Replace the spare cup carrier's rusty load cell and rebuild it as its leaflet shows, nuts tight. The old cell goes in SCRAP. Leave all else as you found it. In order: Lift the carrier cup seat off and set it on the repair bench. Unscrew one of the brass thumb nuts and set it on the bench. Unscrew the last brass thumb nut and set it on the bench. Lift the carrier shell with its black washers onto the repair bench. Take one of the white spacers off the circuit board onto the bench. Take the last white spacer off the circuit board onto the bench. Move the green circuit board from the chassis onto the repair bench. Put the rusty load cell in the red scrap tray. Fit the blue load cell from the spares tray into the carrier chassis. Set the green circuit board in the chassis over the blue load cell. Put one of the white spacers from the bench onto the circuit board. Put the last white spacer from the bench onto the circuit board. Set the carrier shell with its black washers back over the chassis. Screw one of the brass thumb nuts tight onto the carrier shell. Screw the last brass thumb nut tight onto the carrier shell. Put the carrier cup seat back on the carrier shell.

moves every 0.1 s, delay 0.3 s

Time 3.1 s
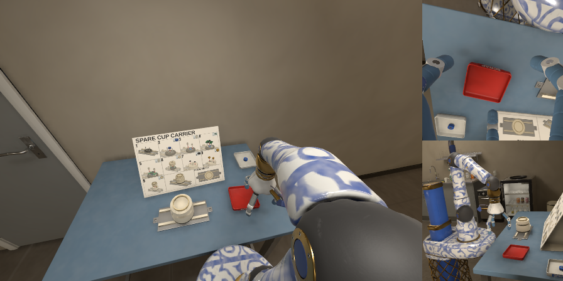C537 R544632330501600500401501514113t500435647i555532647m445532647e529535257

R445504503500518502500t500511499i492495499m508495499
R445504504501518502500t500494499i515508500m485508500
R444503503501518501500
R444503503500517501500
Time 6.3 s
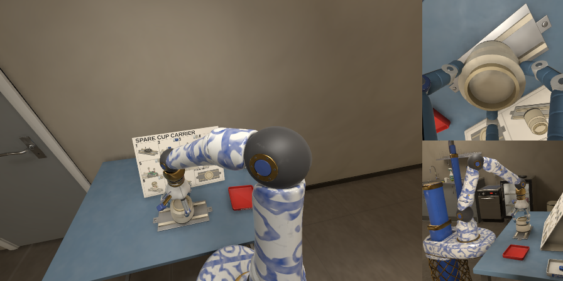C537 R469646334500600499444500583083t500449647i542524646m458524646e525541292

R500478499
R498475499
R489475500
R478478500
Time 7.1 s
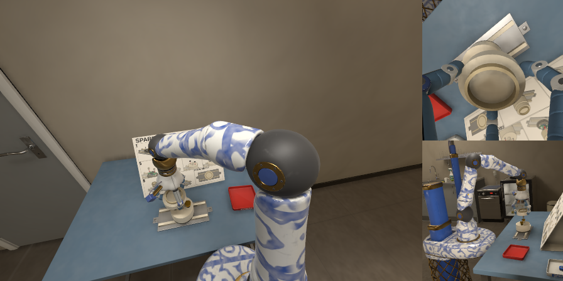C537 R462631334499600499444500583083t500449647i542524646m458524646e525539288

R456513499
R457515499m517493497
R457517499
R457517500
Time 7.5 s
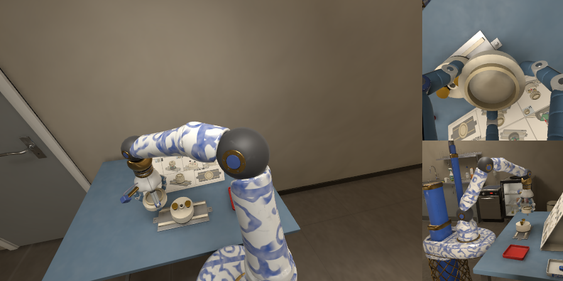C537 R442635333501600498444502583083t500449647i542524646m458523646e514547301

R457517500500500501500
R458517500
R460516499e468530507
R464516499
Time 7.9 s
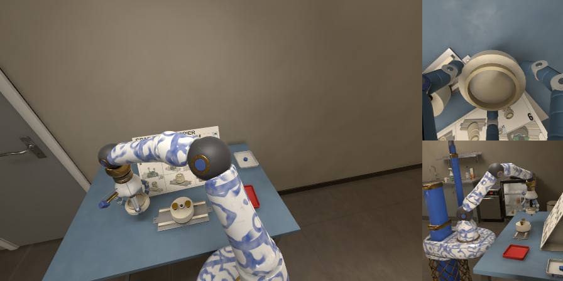C537 R423643333501600498445502583083t500449647i543524646m458524646e499557309

R474518500
R483519500
R493515501
R498510501
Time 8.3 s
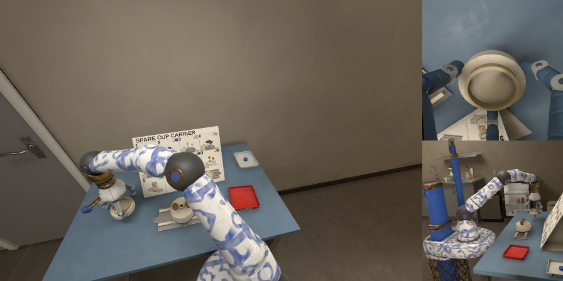C537 R407650333501600498445503583083t500449647i543524646m458524646e484571311

R500505501
hold
hold
hold
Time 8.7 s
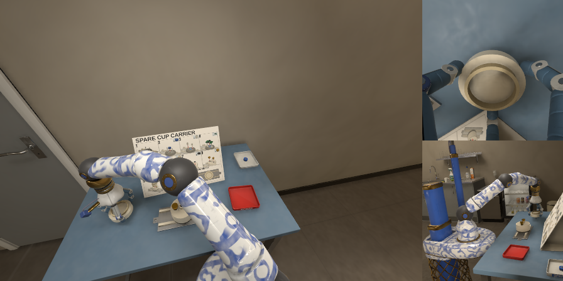C537 R404657333501600498444502583083t500449647i543524646m458524646e480576312

hold
Ri483492497
R501500499
R500502500
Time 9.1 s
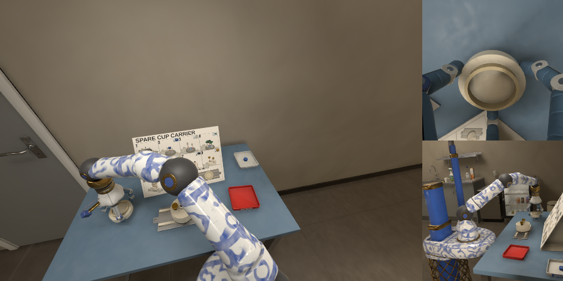C537 R403657333500600498444502583083t500449647i543524646m458524646e480576312

R500502500
R500502500
R501502500
R501503500
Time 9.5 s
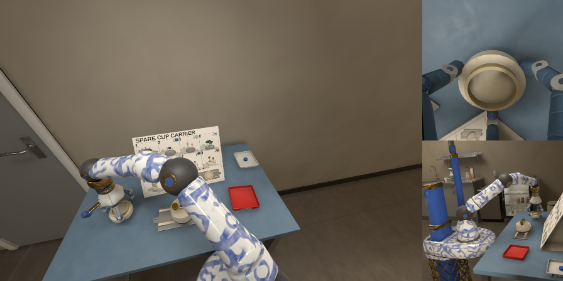C537 R403657333500600498444502583083t500449647i542524646m458524646e480576312

R500499500
R500499500
hold
hold
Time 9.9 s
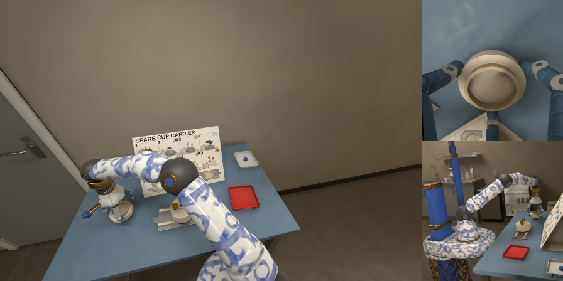C537 R403658333500600498444502583083t500449647i542524646m458524646e480577312

hold
hold
Rt500509499i484493498m515493498
Rt500504500i493497500m507497500
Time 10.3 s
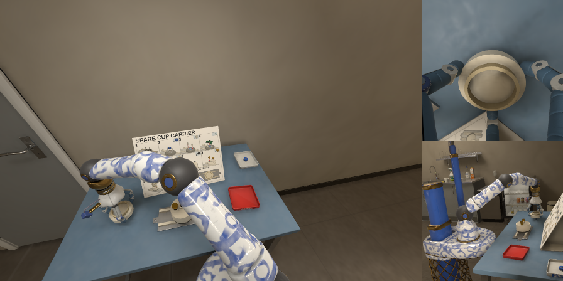C537 R403658333500600498444502583083t500449647i542524646m458524646e480577312

Rt500499500i501500500m499500500
Ri501500500m499500500
Rt500498500i501501500m499501500
Rt500498500i501501500m499501500
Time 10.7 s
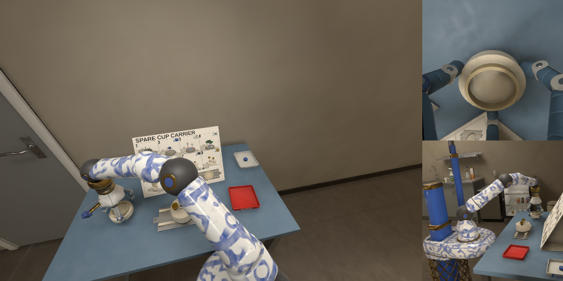C537 R403658333500600498444502583084t500449647i543525647m458524647e480577312

Rt500496500i503502500m497502500
Rt500491500i508505500m491505500
Rt500493500i508505500
Rt500496500
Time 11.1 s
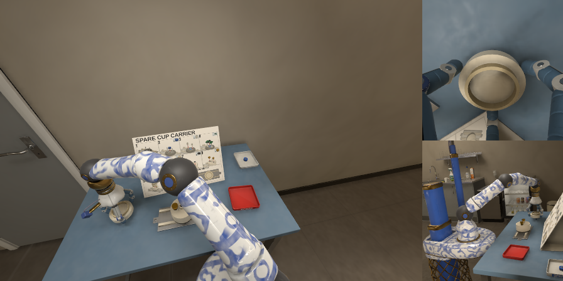C537 R403658333500600498444502583088t500446647i545526647m456525647e480577312

hold
R501493500
R501483500t500505500i499500500m501500500
R506475500499513500500t500510500i494497500m506497500
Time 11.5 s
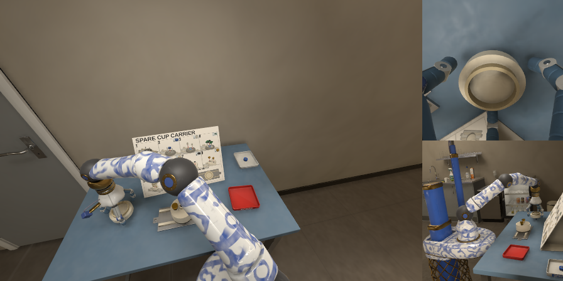C537 R403658333500600498444502583105t500439647i552530647m448530647e480577312

R514472501499530500500t500513500i490494500m510494500
R529477501500542500500t500509500i490494500m510494500
R542487501500548499500i490494500m510494500
R549492502499550499500t500502500i490494500m510494500
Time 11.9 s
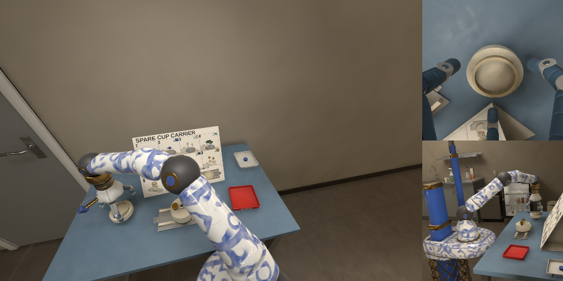C537 R406650333500600498458502591097t500446647i550529647m451529647e482573311

R550493502499550499500t500505500i490494500m510494500
R550494502499551499500t500510500i490494500m511494500
R550494501499551499500t500512500i489494500m511494500e529475480
R550495502499550499500t500512500i489494500m511494500
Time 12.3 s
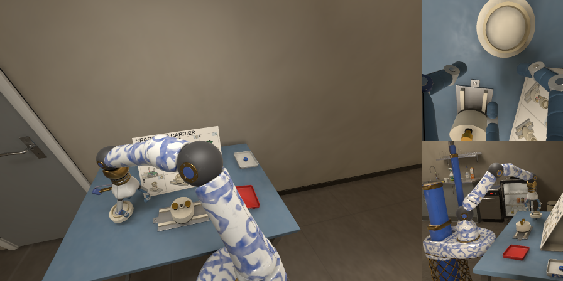C537 R424644334498600498530502595073t500453647i538522647m463521647e494558305

R550497502499550498500t500512500i495497500m505497500
R550498501499551498500t500505500i495497500m504497500
R548499501499550498500t500506500
R544499501499546498500t500503499i495497499m505497499
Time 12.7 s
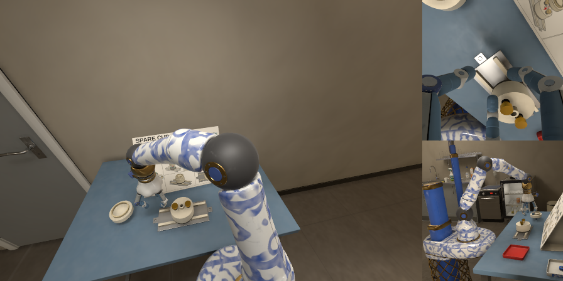C537 R446642334498600499589503546045t500467647i525515647m475514647e508546295

R539499502500539498500t500501500i499499500m501500500
R531500502500531498500t500501500
R523500501499523499500
R513500500500514499500
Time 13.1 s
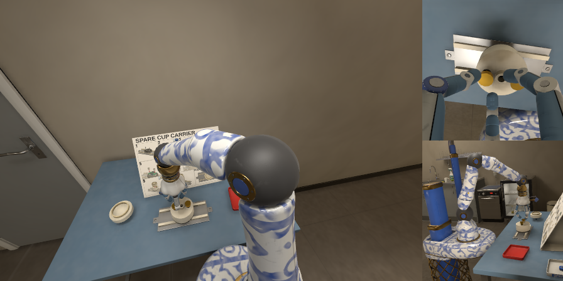C537 R467641335499600499597501474034t500474646i521512647m479512647e517540285

R505500500500505499500
hold
hold
R500505500
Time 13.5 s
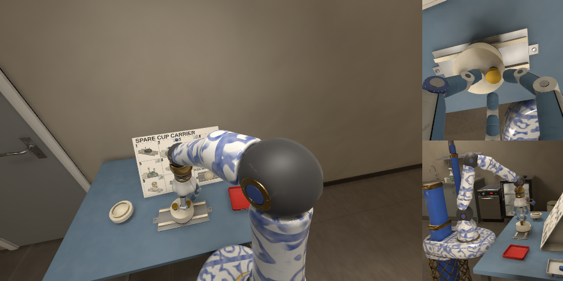C537 R476641335499600500584500446035t500474647i522512647m478513647e521538281

R500510499
R500511500
R500509500t500503500i497499500m503498500
R500505500t500508500i492496500m508496500
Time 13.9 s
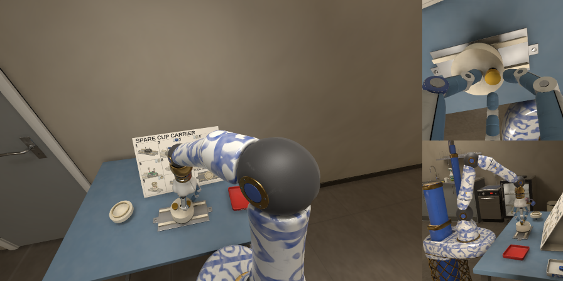C537 R476643335500600499584500446035t500474647i522512647m478513647e521538281

Rt500505500i497498500m503498500
R501500500t500505498i493496497m507496497
Rt500509496i487492493m513492493
Rt500514493i481489489m519489489
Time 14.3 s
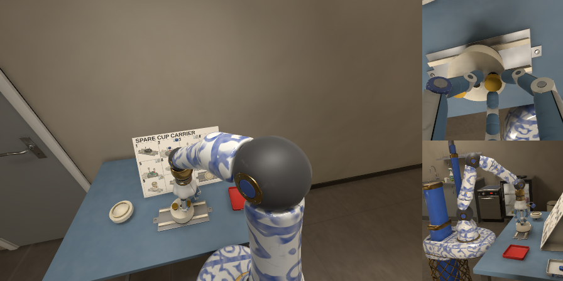C537 R476646335500600499584500446029t500477647i519511647m481511647e520539283

hold
Rt500510495i486492492m515492492
Rt500508497i489494494m512493494
hold
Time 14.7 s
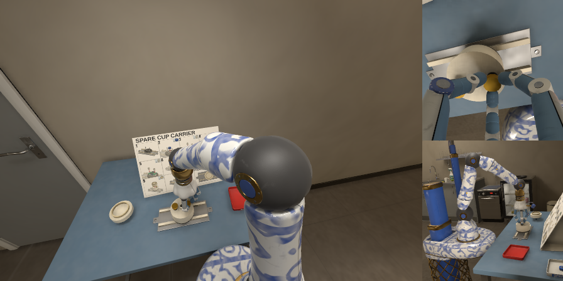C537 R476646335500600499584500446020t500482645i515508646m484509646e520539283

R500498500i488494494
hold
Rt500509496m513493493
Rt500510495i485492492m515491492
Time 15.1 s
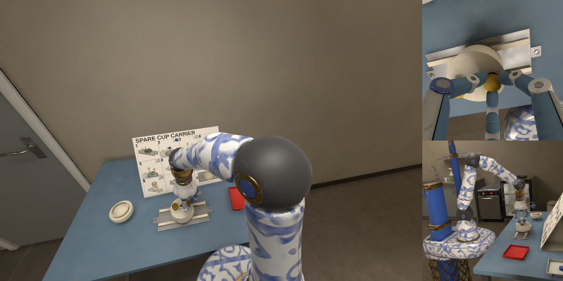C537 R476646335500600499584500446021t500482646i515508646m484509646e520539283

Rt500512494i484491491m517490490
R500498500500488500500i483491490m518490490
R500498500500465500500t500512494
R500498500500449500500
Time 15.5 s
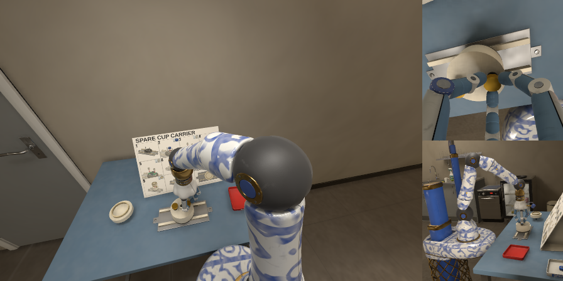C537 R476646335500600499584500446020t500482646i515509646m484509646e520539283

R500498500500444500500
R500498500500444500500
R500498500500444500500
R500498500500444501500
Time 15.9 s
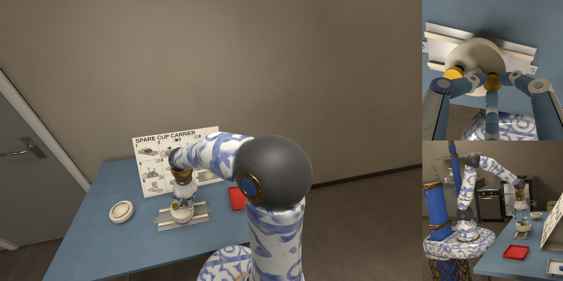C537 R476646335500600499599500490020t500482645i515509646m483509646e520539283

R501498500500445501500
R501498500500444500500
R501498500500445500500
R501498500500444500500
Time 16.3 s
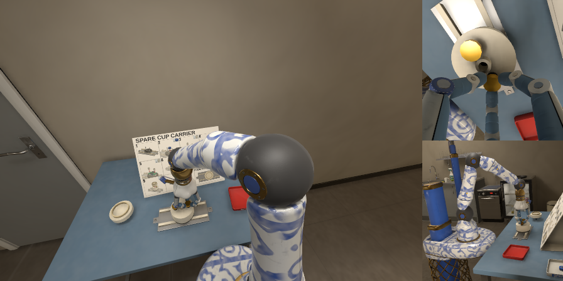C537 R476646335500600499564501577020t500482646i515509646m483508646e521539284

R501498500500445500500
R501499501500444500500e507501505
R501499501500444501500
R501498501499444501500
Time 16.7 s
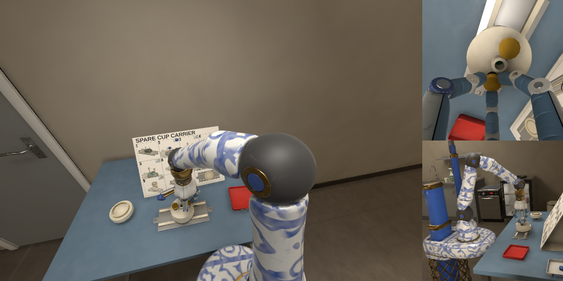C537 R476646335500600499484501599020t500482646i515508646m484508646e522539285

R500498501500445500500
R500498501500444500500
R501498501500444500500
R501498501500444500500
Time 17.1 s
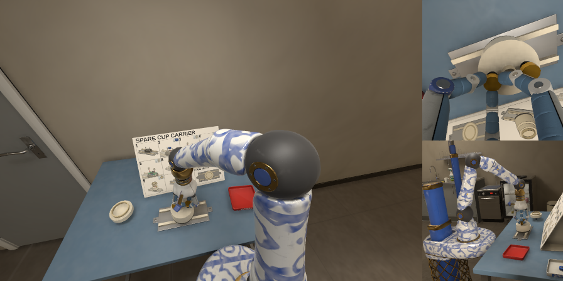C537 R476646335500600499415500552020t500482646i515508646m484508646e525539287

R500498501500444501500
R500498501500445501500
R500498501501445500500
R500498501501444500500
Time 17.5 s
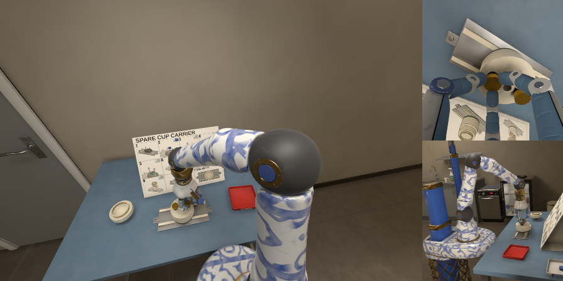C537 R476646335500600499402500479020t500482645i516509646m484509646e526540289

R500498501500444500500
R500498501500444500500i483489490e511503510
R500498501500444501500
R500498501500444501500t500506497i491495495m510495495
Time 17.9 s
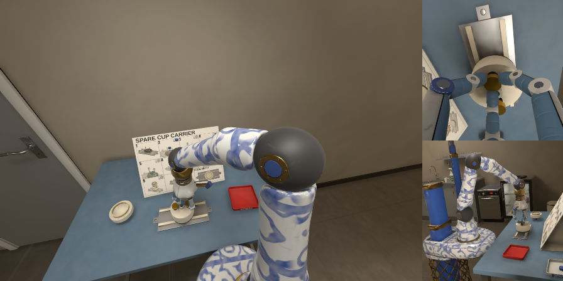C537 R476646335500600499461499408020t500482645i515509646m484509646e529540291

R500498500500444500500t500500499i500501500m501500500
R500498500500457500500t500499500i501501500m499500500
R500499500500480500500t500499500i501501500m499501500
Rt500498500i502500500m499501499
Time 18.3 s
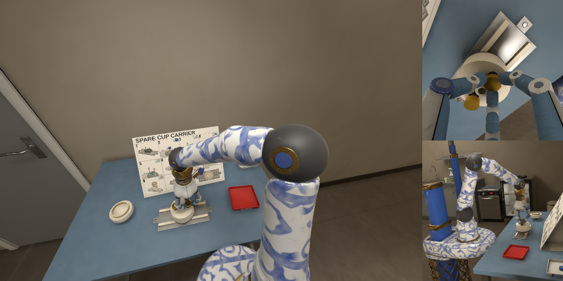C537 R476646335500600499545499411021t500482645i515509646m483509646e534542296

R500500500t500497500i503501500m499502499
Rt500496500i503501500m498502500
Rt500498500
Rt500498500i502501500m498501500
